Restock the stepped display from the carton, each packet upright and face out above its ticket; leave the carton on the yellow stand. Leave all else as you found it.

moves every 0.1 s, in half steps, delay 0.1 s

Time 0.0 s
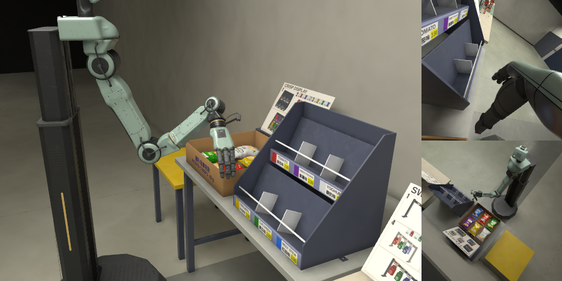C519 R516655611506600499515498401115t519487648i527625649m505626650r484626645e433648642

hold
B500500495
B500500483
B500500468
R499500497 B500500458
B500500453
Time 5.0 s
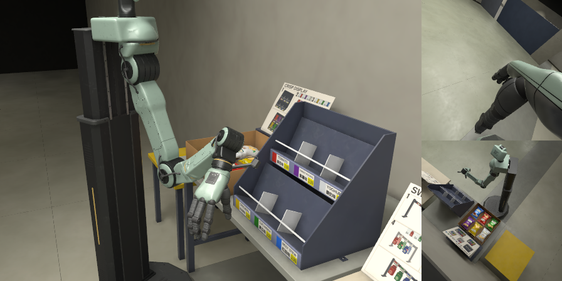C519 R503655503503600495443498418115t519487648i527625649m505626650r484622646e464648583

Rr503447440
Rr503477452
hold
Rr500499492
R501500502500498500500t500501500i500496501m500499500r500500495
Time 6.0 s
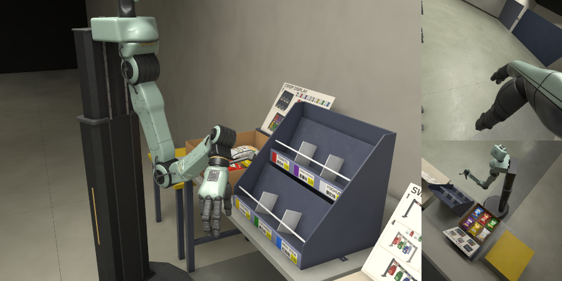C519 R508655509511599493468497405110t520492648i530620650m508621650r487549580e457652590

R543490573489430487500
R542488579487430486500
R540486586487430484500
R539484592487430486500
R536482594485430486500
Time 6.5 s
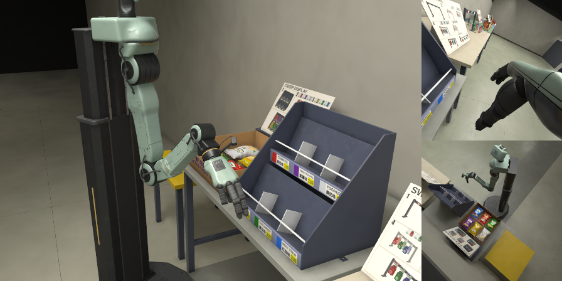C519 R520652530527596494532485406109t520492649i530620650m508621650r487549580e441657605

R535484598485430486500
R532484603483430485500
R527484606483432485500
R523484607483432485500
R520486608483430487500
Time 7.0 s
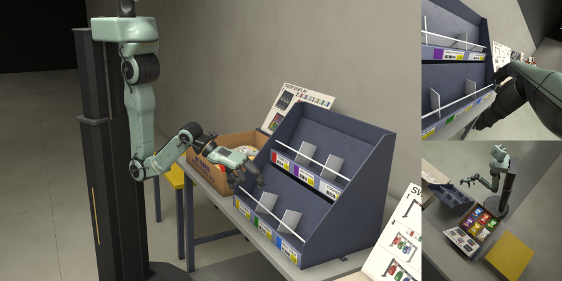C519 R530647558539592500579466449109t520492649i530620650m508621650r487549580e429657615

R515488611483430487500
R510488614481432487500
R504490616481432487500
R497492619481430487500
R492496620479430486500
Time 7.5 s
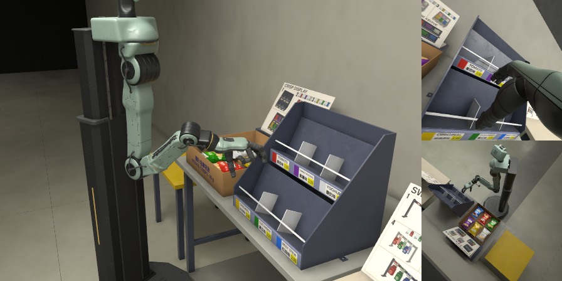C519 R533643590546588510587453513109t520492649i530620650m508621650r487549580e425656618

R486500620479434486500
R482502621479436486500
R480508621479440486500
R479514616480444489500
R478520610480448491500
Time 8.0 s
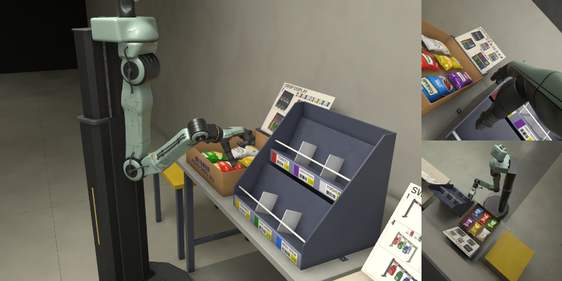C519 R530643623549585519555453569109t520492649i530620650m508621650r487549580e424656615

R480522604482454491500
R479526600481458493500
R477530597481458495500
R479532598481458495500
R481536598481460495500
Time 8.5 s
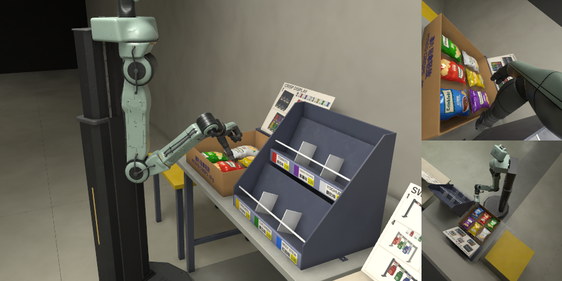C519 R524650652546586522516468593109t520492649i530620650m508621650r487549580e426657611

R479542598480460497500
R478548602480458497500
R479554606480458499500
R483560599481460501500
R489564586484466500500
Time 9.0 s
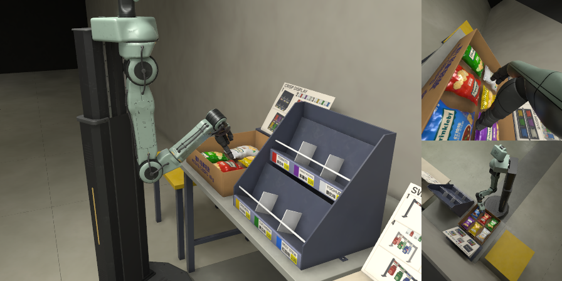C519 R517664683541589520475490596109t520492649i530620650m508621650r487549580e440657614

R493556562487476501500
R497540538494484500500
R499522518498492501500
hold
R500502500
